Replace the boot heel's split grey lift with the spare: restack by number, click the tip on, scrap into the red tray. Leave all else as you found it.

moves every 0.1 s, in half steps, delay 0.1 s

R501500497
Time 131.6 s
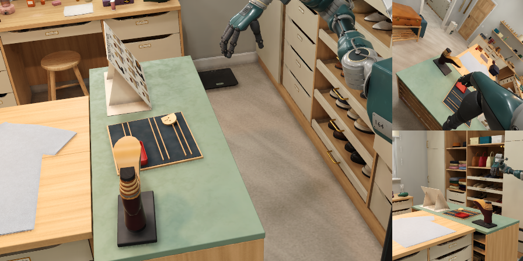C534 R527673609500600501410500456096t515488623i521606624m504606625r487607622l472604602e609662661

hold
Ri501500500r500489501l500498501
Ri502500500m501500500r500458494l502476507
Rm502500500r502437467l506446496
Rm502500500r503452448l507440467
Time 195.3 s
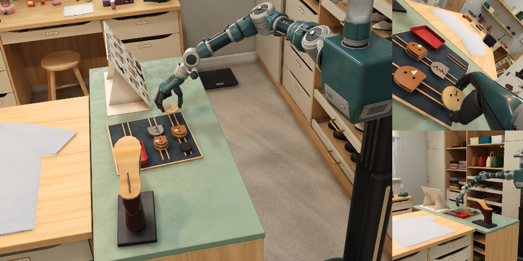C534 R458767687499600500404499472054t515511624i524580626m506580625r490541557l479540552e555684699

R491434400500504500500
R490438396501504497500r500502499l500501499
R490440396499506498500
R490440396500506500500
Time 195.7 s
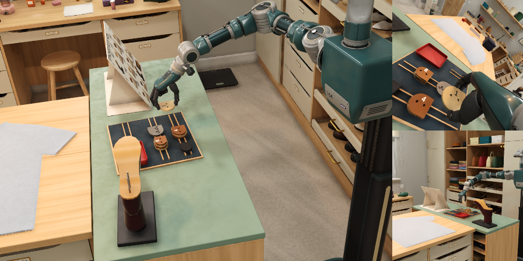C534 R456754667500600500403500475054t515511624i524580626m506580625r490543556l478541551e556682699

R493440396500504500500
R492440395500504500500
R490442396500504500500e452508471
R490442396500504500500e450504467
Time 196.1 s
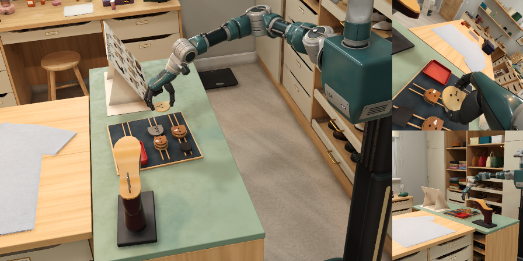C534 R453741643499600500402499479054t515511624i524580626m506580625r490543556l478542551e547684694

R491440398500504500500e447504462
R491440398500504500500e442506455
R491440398500504500500e437502447
R490442396500504500500e436496441
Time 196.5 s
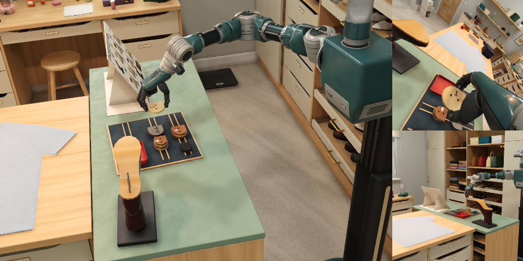C534 R450729622499600500402499482054t515511624i524580626m506580625r490543556l478542551e535685685

R489444394500504500500
R491450393500504500500
R491464389
R489478385500502500500
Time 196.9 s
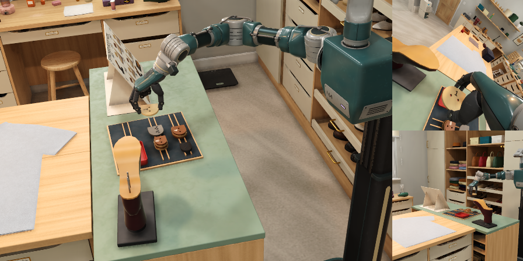C534 R447719600500600499401499485054t515511624i524580626m506580625r490543556l478542551e522684671

R489490382
R489496382501502502500e454494409
R489500382
R489500382
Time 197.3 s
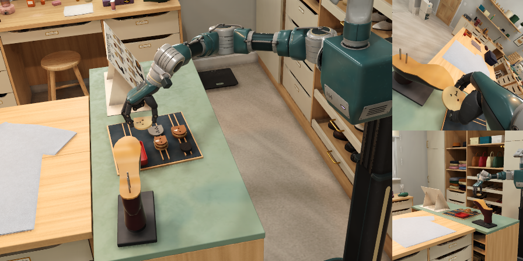C534 R444718579500600500401499486054t515511624i524580626m506580625r490543556l478542551e514684656

R488500381
R488500381498502501500
R488500381
R489498382e494490382
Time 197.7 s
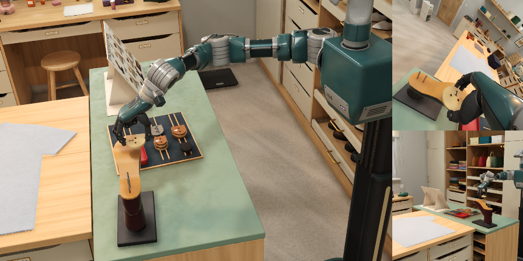C534 R441719552500600500401500487054t515511624i524580626m506580625r490543556l478542551e506683628

R490498387e500486378
R491502398e508486387
R494518429
R497528460
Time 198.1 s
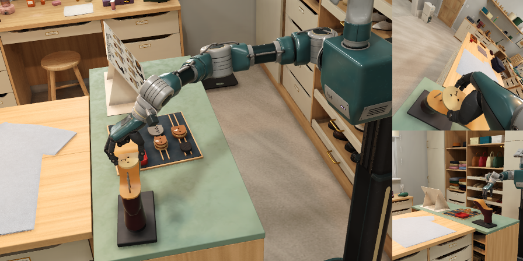C534 R439719532500600500401500487054t515511624i524580626m506580625r490543556l478542551e507681610

R500534488
R501528497500502500500
R503514501
hold
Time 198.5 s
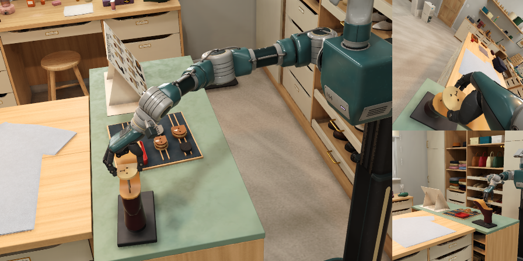C534 R438725530500600500401500488054t515511624i524580626m506580625r490543556l478542551e508683604

hold
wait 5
R504500500
hold
R504500502
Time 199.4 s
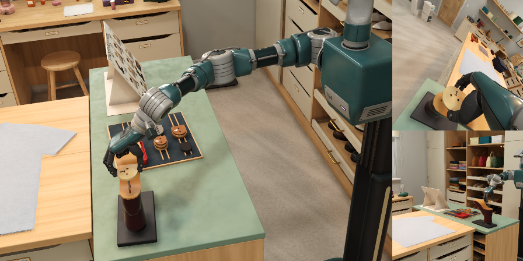C534 R438726530500600500401500488054t515511624i524580626m506580625r490543556l478542551e508683604

hold
hold
hold
R503504498500498500500
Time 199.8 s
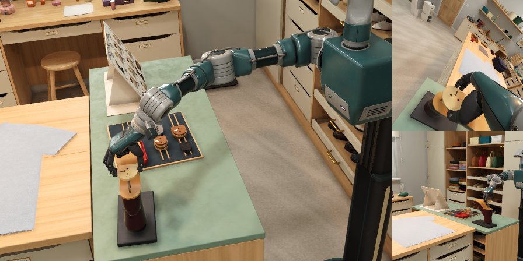C534 R438726530500600500401500488054t515511624i524580626m506580625r490543556l478542551e508683605

R502510496
R503512498500498500500
R503510498
hold
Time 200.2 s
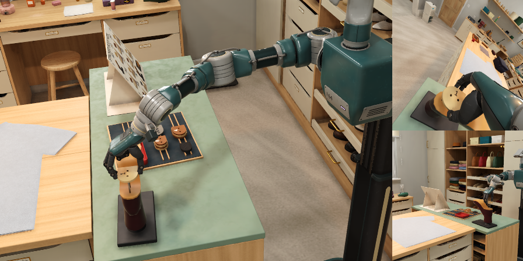C534 R438728530500600500401500486054t515511624i524580626m506580625r490543556l478542551e508684604

hold
hold
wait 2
R504508500
R504520500
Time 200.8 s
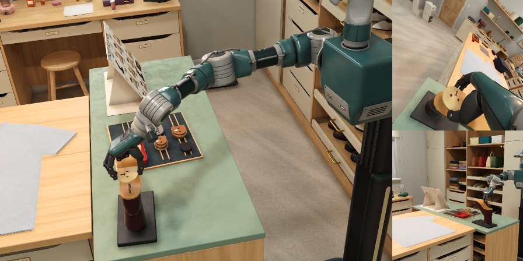C534 R438728530500600500401500486054t514511624i524580626m506580625r490543556l478542551e508685605

R503538498
R503548498
R503548498
R503540498
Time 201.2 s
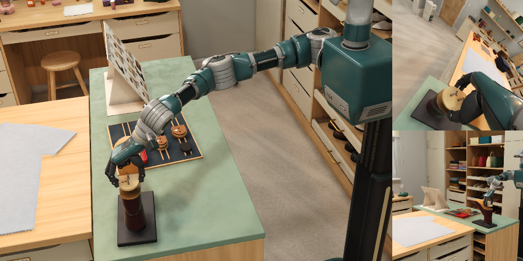C534 R438738530500600500401500486054t514511624i524580626m506580626r490543556l478542551e509690604

R503526498
R504516500
R504508500
hold
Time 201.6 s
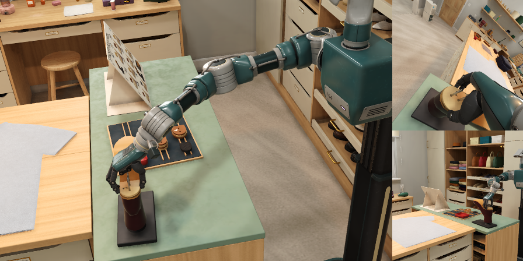C534 R438741530499600499401499486054t514511624i524580626m506580625r490543556l478542551e509692604

hold
Rt503522497i498489498m500489498
hold
hold
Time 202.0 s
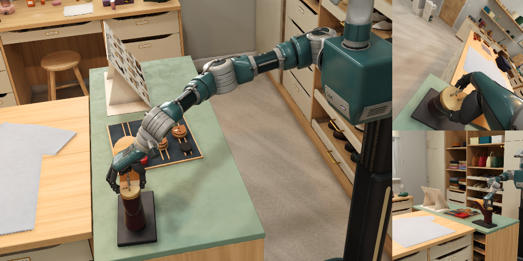C534 R438741530499600499401499486054t514511624i523580625m506580625r490543556l478542551e509692604

R504504500t501511499i500494499m500495499
Rt499500500i501500500m500500501
Rt500499500i501501500m500501500
R504502500500500500500t500499500i500502500m500502500
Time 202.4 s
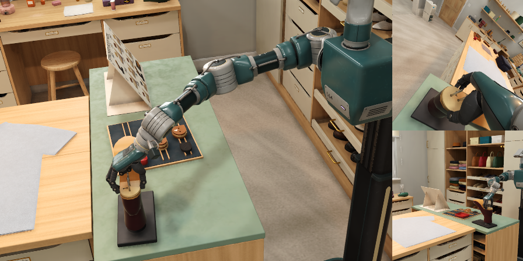C534 R438742530499600500401499486057t514509624i523581625m506581625r490543556l478542551e509692604

Rt500499500i500502500m500502500
R504498500t500498500i500503500m500502500
R504492500t500494500i500507500m500507500r500498504l500499503
R504484500t501496500m500508500
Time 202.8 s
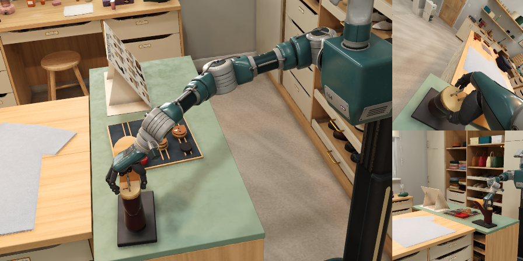C534 R438742530499600499401499486064t514506624i523585625m506585625r490543557l478541551e509692605

R503468501t501499500m500505500r500498507l501498506e498478497
R504454500i500501500m500501500r500500504l500499503
R504438500m500499500r500500504l500500503
R505430501l500500502
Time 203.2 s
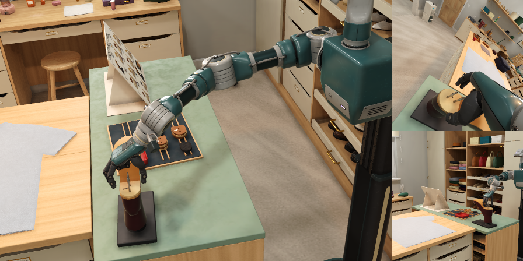C534 R438735530499600499401499486070t515504624i523589625m506590625r490541563l478540556e508688605

R509420518r500500502
R515424540l501500501
R522450575r500499501l501500501
R526478601500498500500r500499501e492498610
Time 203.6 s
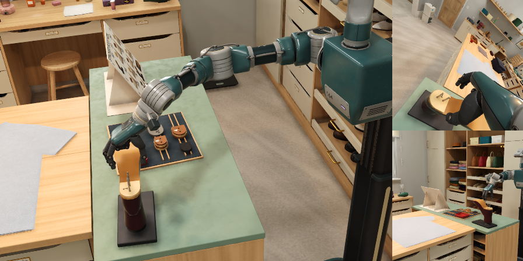C534 R439720535499600499401499486069t515505624i523589625m506589625r490541565l478540558e507682610

R528498614
R529498616l500499501
R531500612
R531500612
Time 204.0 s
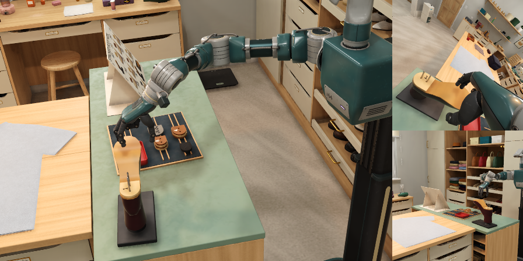C534 R444718559498600499401498485069t515505624i523589625m506589625r490540566l479539560e507683634

R531500612e532502607
R529500613502498499500e539500603
R529500613e546500598
R531506612501498497500e552498597
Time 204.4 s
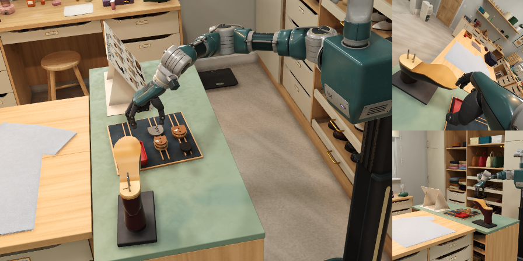C534 R450718582498600500401498485069t515505624i523589625m506589625r490540566l479539560e514684657

R529518609
R527534605502498499500
R523550596500496500500
R523566591500494500500
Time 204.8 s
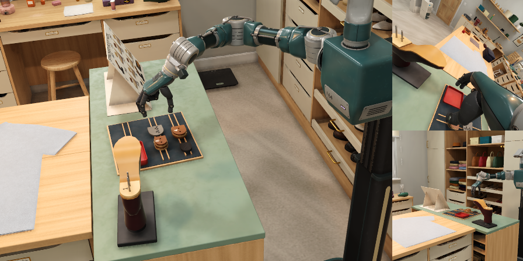C534 R456725607499600500401499483069t515505624i523589625m506589625r490540566l479539560e529685680

R523572587
R523574587500496500500
R522574585500496500500
R523574587500496500500
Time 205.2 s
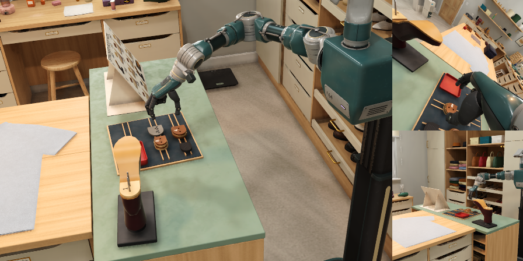C534 R460740626499600499402499479069t515505624i523589625m506589625r490540566l479539560e543686691

R521572588500496500500
R521572588500494500500
R523574587
R522574585500496500500
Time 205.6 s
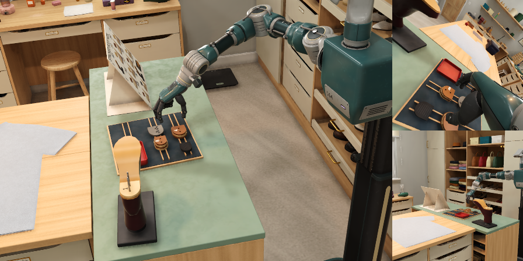C534 R464754642500600500403500476069t515505624i523589625m506589625r490540566l479539560e551684697

R519572573
R514566557501498502500
R510554531500498500500
R506536513
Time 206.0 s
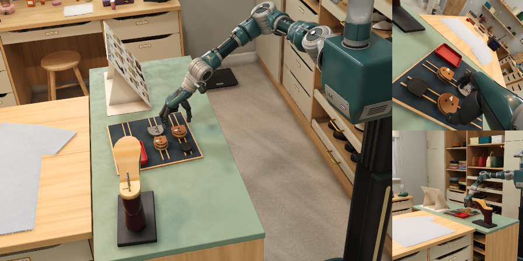C534 R467769657500600499403500474069t515505624i523589625m506589625r490540566l479539560e556684699

R503518501
hold
R503498498
hold
hold
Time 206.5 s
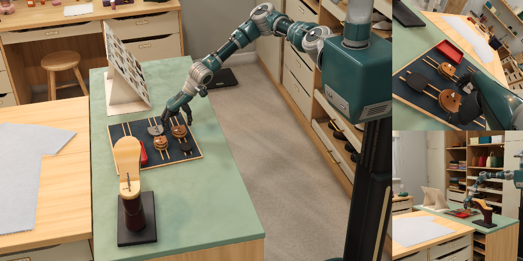C534 R467772657500600499403500474069t515505624i523589625m506589625r490540566l479539560e556684699

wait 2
R503506498
R503516498
R503530498
R502534496
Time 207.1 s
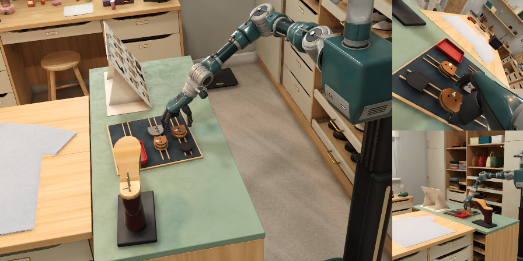C534 R467775657500600499403500474069t515505624i523589625m506589625r490540566l479539560e555686698

R502530496
R503520498
hold
hold
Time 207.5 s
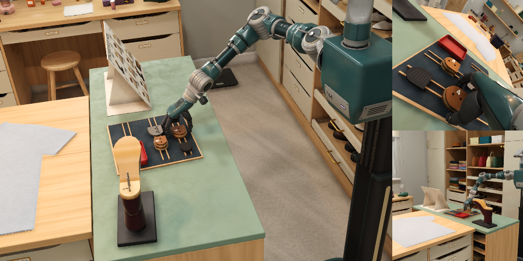C534 R467780657500600499403500474069t515505624i523589625m506589625r490540566l479539560e553687697

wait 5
Rt500505500i500494500m500495500
hold
Rt500505500i500494500m500495500
Rt500504500i500495500m500495500
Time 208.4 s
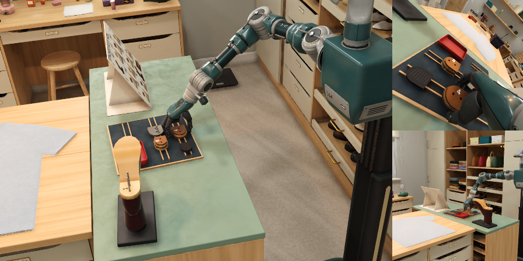C534 R467780657500600499403500474060t515509624i523584625m506585625r490540566l479539560e553687697

Rt500504500i500495500m500495500
Rt500504500i500495500m500495500
Rt500499500i501500500m500500501
Rt500506500i500498500m500499500l500500499
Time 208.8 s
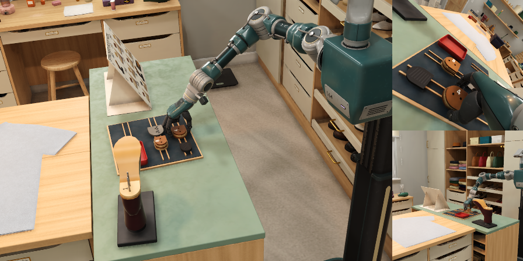C534 R467780657500600499403500474056t515510624i524580625m506581626r490540566l478539560e553687697

R503500498t501512499i499496500m500496499r500500497l501500497
Rt501516498i499493499m500493498
Rr500500497l501501497
Rt501515498i500491499m500492498r500500497l501501497
Rm500492499
Rr500500497l500500498
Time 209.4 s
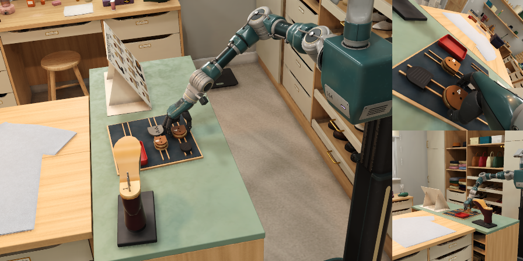C534 R467780657500600499403500474053t515512624i524580625m506580625r490540562l479540556e553687697

Rl500500498
R503492498r500501497l500500498
R503480498
R502456496l500501499
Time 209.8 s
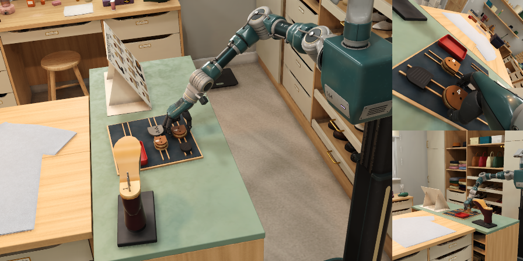C534 R467778657500600499403500474053t515512624i524579625m506580625r490541558l479540552e554687698

R504430491r500501499l500501499
R499414472
R493412446500502500500
R487416421500504500500r499501499l500501499
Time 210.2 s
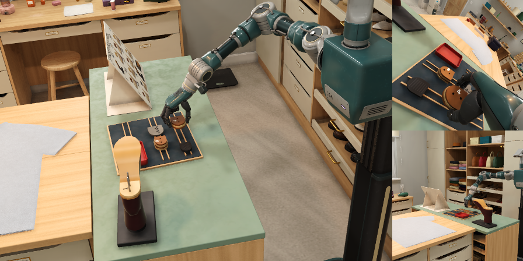C534 R466763652500600499403499475052t515512624i524579625m507580625r490541557l479541552e556683699

R483420410500506500500e466506483
R483424410500506500500e459504478
R483424410500506500500
R485424411
